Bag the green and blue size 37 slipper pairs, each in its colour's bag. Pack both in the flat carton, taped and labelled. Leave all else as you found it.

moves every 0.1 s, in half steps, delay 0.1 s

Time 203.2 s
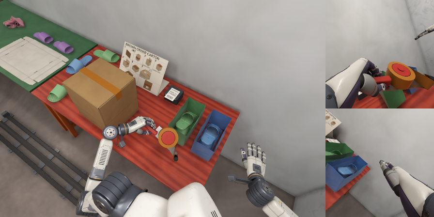C554 R612717326512594531536466587028t555604574i527643597m504650607r482645597l460623585e645680221 L496726373570571507444560443016t515472625i519440625m504441625r488442620l473440608e431732283

R612502478497518500500e505464442 L530594454465480494500e539514423
R611502476497518500500 L531594455464480493500e525504429
R609502477498518501500 L531592455465480492500e506494439
R605502478498518501500 L531594455465480492500e484484451
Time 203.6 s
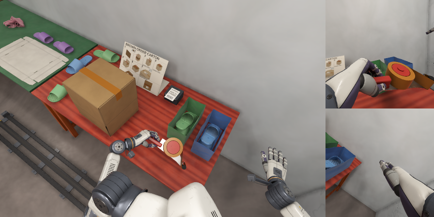C554 R635717322515595528547468582028t555604574i527643597m504650606r482645597l460623585e646674210 L503745364572569500456546423016t515472625i519440626m504441625r488442620l473441608e435732269

R568500487 L530596454465480494500e481484459
R526498495 L528594455465480494500e485486468
Rm500499500 L528596455464480493500e489488476
R498500501m500503496 L528588458468480492500e494492482
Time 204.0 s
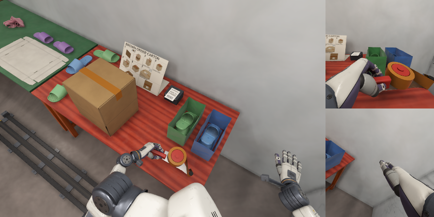C554 R644717320517595527551469580028t555604574i527643597m504650607r482645597l460623585e646672207 L509765355575566494469527409016t515471625i519440626m504441625r488442620l473441608e432730262

L519556472479488493500e495496491
L507522487e498498497
L502498499499500498500e498498501
L500496500
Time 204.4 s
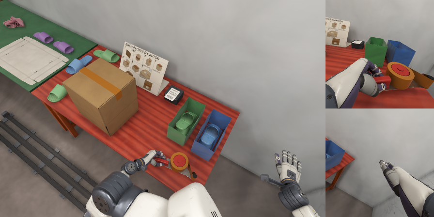C554 R644717320517595527551469580028t555604574i527643597m504650607r482645597l460623585e646672207 L511772351576564492475519405016t515471625i519439626m504440625r488442620l473441608e432729261

hold
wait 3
L500496500500498497500
Li501519492m501507496
hold
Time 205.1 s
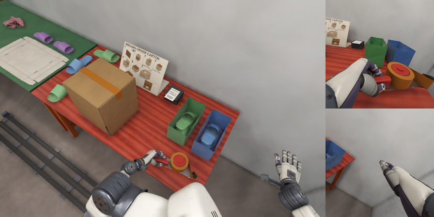C554 R643717320517595527551469580028t555604574i527643597m504650606r482645597l460623585e646672207 L511772352576564493475519405016t515471625i519439626m504440625r488442620l473441608e432729261

hold
Rt504498500
Rt524479509i498497503m500501498r501499501
Rt530447525i496492506m500490504r502497502l502500500
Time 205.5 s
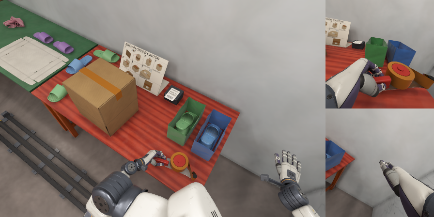C554 R643717320517595527551469580029t557603574i527643597m504650606r482645598l460623585e646672207 L511772352576564493475519405016t515471625i521440626m505441624r488442620l473441608e432729261

Rt510414538i495489508m500485502r504491505l505501499
Rt466397533i496491507m500484501r504491504l507502498 Ll501500500
Rt435408512i498494504m500491497r503490504l507502499
Rt442442496m500496498
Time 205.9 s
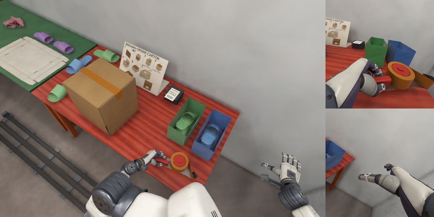C554 R643717320517595527551469580096t563507617i522632606m504633610r486635603l466624584e646672207 L511772352576564493475519405016t515471625i521440626m505441624r488442620l473440608e432729261

Rt466471489l502500500
Rt488489492
Rt497496496
Rt499499497
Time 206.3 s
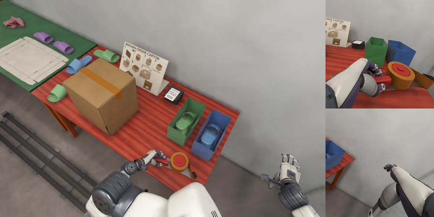C554 R643717320517595527551469580096t516464608i521630607m504631608r487631605l469623586e646672207 L511772352576564493475519405016t515471625i521440626m505441624r488442620l474440608e432729261

Rt499500499 L497516500499502496500
L497550500498502491500
L496572498498502491500e520514515
L499564498t501467487r500506498l500499501e514512517
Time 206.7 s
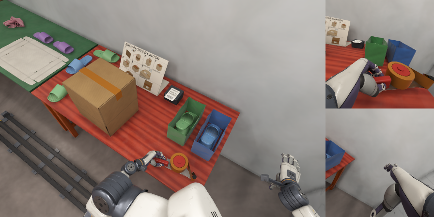C554 R643717320517595527551469580096t515464607i521630607m504631608r487631605l470623586e646672207 L511778351578562491475519405016t515471625i521440626m505441624r488442620l474440608e434731263

L499548498499502496500e508508517
L499538498
L499526498l500501500
L500512500
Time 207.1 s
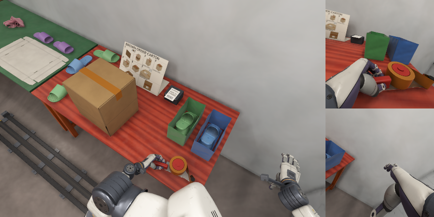C554 R643717320517595527551469580096t515464607i521630607m504631608r487631605l470623586e646672207 L511788351579561490474519405016t515471625i521440626m505440624r488442620l474439609e436732265

L500502500500500500500t500483495i500510497m500503499r501503499
Lt500501500i500501500m500501500r500501500l500499500
Lt500502500i500498500m500498500r500498500l500497500
Lt500504500i500496500m500496500r500496500
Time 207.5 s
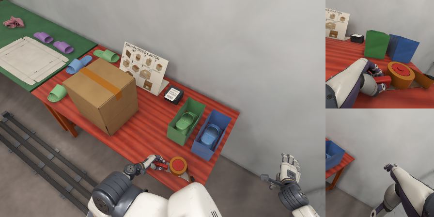C554 R643717320517595527551469580096t515464607i521630607m504631608r487631605l470623586e646672207 L511789351579561491474519405019t515473625i521439626m505440625r488442620l474440609e437732265

Lt500508499i500489499m500489500r500488500l500491500
Lt500519499i500479499m500480500r500482501l498477500
R500500500 Li500479500m500483501r500478501l498478501
Lt500511500i500486500m499485500r500484501l499483499
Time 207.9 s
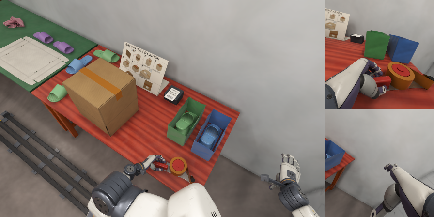C554 R643717320517595527551469580096t515464607i521630607m504631608r487631605l470623586e646672207 L511789351579561490474519405046t515486624i521424625m505425625r488427621l473423610e437732265

Lt500503500i500495500l500494499
hold
Lm500499500r500499500
hold
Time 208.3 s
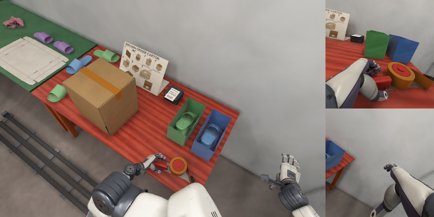C554 R643717320517595527551469580096t515464607i521630607m504631608r487631605l470623586e646672207 L511789351579561490474519405063t515492624i521415625m504415625r488415622l472412609e437732265

L496490501r500499500
L490468503
L482442504
L480422503500500500500
L480410501
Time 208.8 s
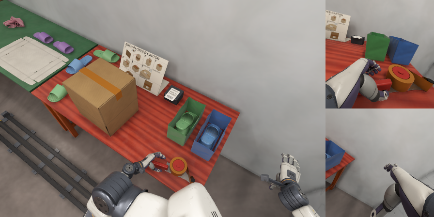C554 R643717320517595527551469580096t515464607i521630607m504631608r487631605l470623586e646672207 L509781352579561490474519405063t515492624i521415625m504415625r488414622l472412609e429729265

L481402502
R512492516501496507500t500507507i500488510m500487510r500487510l502489511 L483410498502502496500t500511500i500488500m500488500r500488500l500492498
R532476546505488519500t500512510 L485426491506508488500t500518499i500480499m500480500r500480500l500487495
R546462568510482528500i500487510m500487510r500487510l502489510 L489442483506514482500t500518499m500481500l500488495
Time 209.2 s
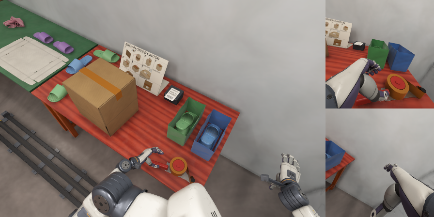C554 R645716322513595527550470581096t515467610i521625612m504625613r487625610l471618592e646671209 L505763351579560490474520406074t515497624i521408626m504409625r488408622l472408608e419722264

R546462571515480532500t500509506i500486509m500487508r500488508l501490508 L494448482508516478500r500490500l499490495
R534466562520480532500t500506503i500488507m500488507r500488507 L494448482508516478500i500498499
R522468554525482531500t500504502i500492504m500494503r500494503 L492446481510516477500
R506472546528484529500t500504502i500495502m500496502r500495502 L490446480508516478500
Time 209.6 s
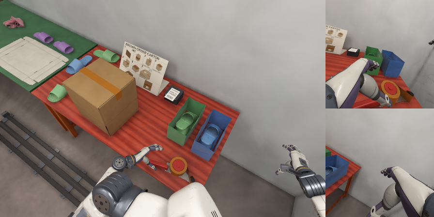C554 R651709336489592537545471585096t515478618i521609623m504609624r487610620l472605602e647670215 L504752348586549485467529410096t515512623i521396625m504394625r488394622l472396602e421722261

R492478542530488525500t500505503r500498501 L491448482508516478500i500497499
R481482538533490525500t500505503i500501500m499500500 L492448481507518479500
R470486534534490524500t500506501i500495502m500496501 L494448482508518478500
R464490529536490523500t500501500i500499500m500499500 L492446481508516478500
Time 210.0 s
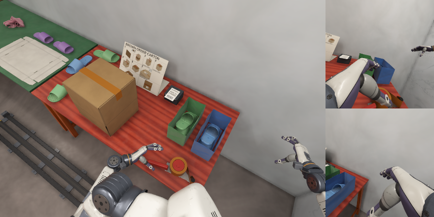C554 R649704345469579553544462582096t515484621i521607624m504608625r487607621l472605602e647673217 L502741343590538477462539416096t515512623i521396625m504394625r488394622l472396602e422723260

R453492524537492521500t500505502i500498501 L492446481508516478500
R448496521535492521500t500515504i500494501m500498500 L494446482507516479500e498502507
R440502517535492521500t500502501i500503499m500500501 L494446482508516478500e499502511
R435510508535490521500t500496499m500501500 L494448482508516478500
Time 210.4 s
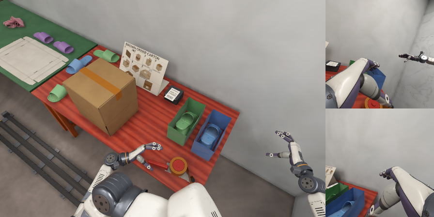C554 R639702350456559567545450574094t515494624i521600626m504605625r487607621l472605602e642688218 L501730339591526469460549423096t515512623i521395625m504394625r488394622l472396602e422723260

R431522496536488523500t500492498 L494448482508516478500
R438538473531486524500 L494448482507516479500
R448558447526482523500 L492448481507516479500
R466570425525480521500 L492448481508518478500
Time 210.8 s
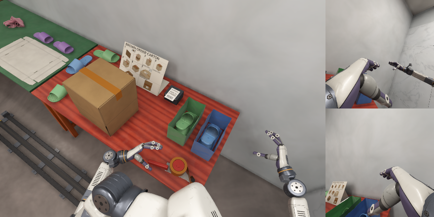C554 R626706348443536574548442566096t515487623i521606624m504607625r487607621l472605602e623717217 L499719336591515461460559430096t515512623i521395625m504394625r488394622l472396602e423724262

R482574412526478517500e400578477 L495446481508518478500
R495570413531478514500e419556488 L496446482508516478500
R498562417536478510500e428544509 L495446484507516479500
R496558421539480507500e433538525 L494448482508516478500
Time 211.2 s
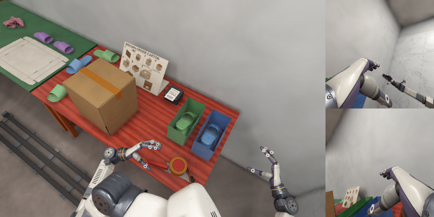C554 R623719331430515570546435561096t515488623i521606624m504607625r487607621l472605602e604730214 L498708331587505451462569439096t515512623i521395625m504394625r488394622l472396602e425726265

R494554421538480503500e443530535 L494448482508516478500
R492544435530482502500e465518530 L496458485506512482500
R494522467
R497506492 L500494497
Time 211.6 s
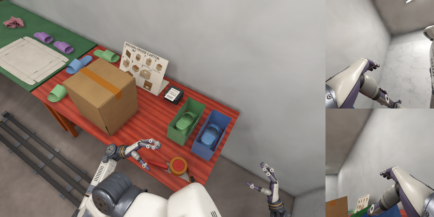C554 R622728316422497563543424549096t515488623i521606624m504607625r487607621l472605602e596734218 L497699328582497443466577446096t515512623i521395625m504394625r488394622l472396602e426728267

hold
R498500501500498500500
L498500501
hold
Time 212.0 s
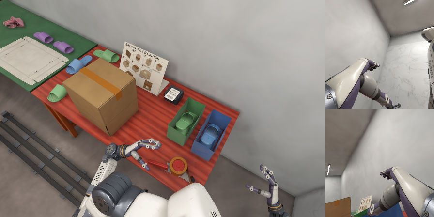C554 R621729316421497562542424549096t515488623i521606624m504607625r487607621l472605602e596734219 L496698328582496443466577446096t515512623i521395625m504394625r488394622l472396602e426728267

hold
hold
L500502500
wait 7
B500501500
B500505500
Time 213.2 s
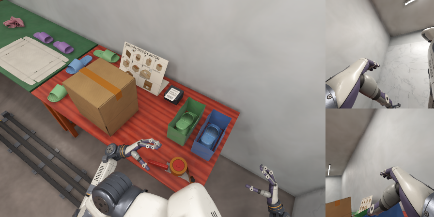C554 R621729316421497562542424549096t515488623i521606624m504607625r487607621l472605602e596734219 L496699328582497443466577446096t515512623i521395625m504394625r488394622l472396602e426728267

L500500500 B500511500
B500518500
B500524500
B501530500
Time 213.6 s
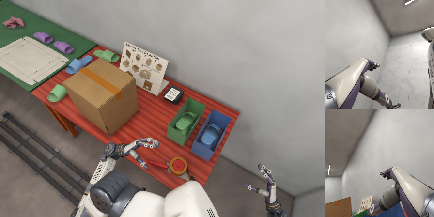C554 R617729319421497562542424549096t515488623i521606624m504607625r487607621l472605602e591734222 L493699330582497443466577446096t515512623i521395625m504394625r488394622l472396602e421728270

B501536499
B500542499
B499546500
R497498500 B500552500
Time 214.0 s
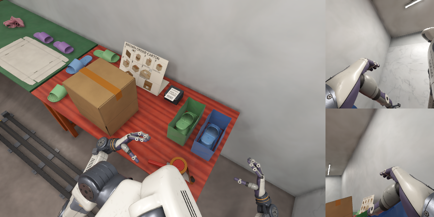C554 R605729327421497562542424549096t515488623i521606624m504607625r487607621l472605602e577734231 L480699339582497443465577446096t515512623i521395625m504394625r488394622l472396602e407728279

B501557500
B500561499
B500564499
B500568499
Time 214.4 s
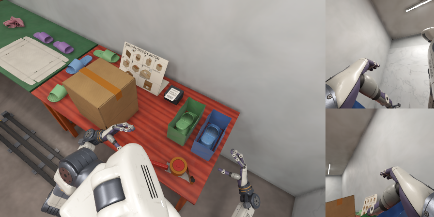C554 R585729340421497562542424549096t515488623i521606624m504607625r487607621l472605602e557734244 L460699352582497443465577446096t515512623i521395625m504394625r488394622l472396602e387728293

B500571500
B500574500
B500576499
B500577499
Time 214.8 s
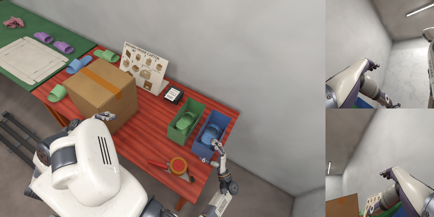C554 R560729355421497562542424549096t515488623i521606624m504607625r487607621l472605602e532734260 L436699367582497443465577446096t515512623i521395625m504394625r488394622l472396602e362728309

B500578499
B500578499
B500578499
B500577500
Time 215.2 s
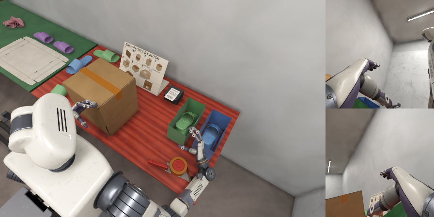C554 R534729372422497562542424549096t515488623i521606624m504607625r487607621l472605602e505734278 L409699385582497443465577446096t515512623i521395625m504394625r488394622l472396602e335728327

B499577500
B499575499
B500573499
B500571499
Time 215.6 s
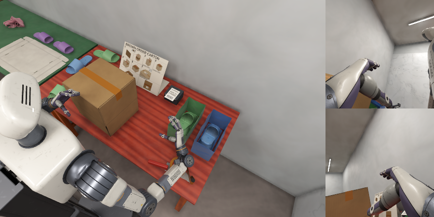C554 R507728389422497562542424549096t515488623i521606624m504607625r487607621l472605602e479734294 L383699402582496442465577446096t515512623i521395625m504394625r488394622l472396602e309728344

B500567500
B500562500
B499559500
B499556499
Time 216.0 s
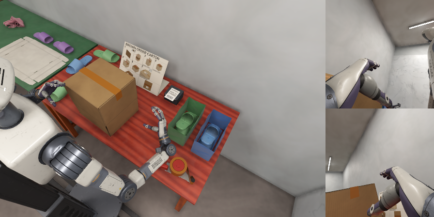C554 R485729404422497562542424549096t515488623i521606624m504607625r487607621l472605602e456734308 L360699417582496442465577446096t515512623i521395625m504394625r488394622l472396602e287728358

B500551499
B500546499
B500540500
B500534500
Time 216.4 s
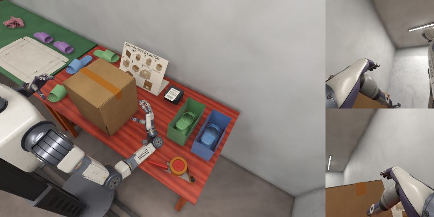C554 R467728415422497562542424549096t515488623i521606624m504607625r487607621l472605602e440734319 L343699428582496442465577446096t515512623i521395625m504394625r488394622l472396602e271728369

B500528500
B500522500
B500516500
B499509500
